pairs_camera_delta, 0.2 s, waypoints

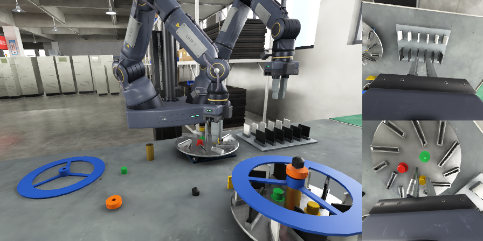R 120 59 666, 3 96 27, 56 -24 79, 16. L 359 -93 728, 3 96 28, 96 -11 26, 19. Base. Camera 296, -3 -96 -28

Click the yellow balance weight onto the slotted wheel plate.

R: position x=+0 y=+0 z=+0 rotation rx=-0.1 ry=-0.1 rz=+0.0 grip=+11 | L: position x=+0 y=+0 z=+0 | base forward=+0 left=+0 turn_left=+0.0
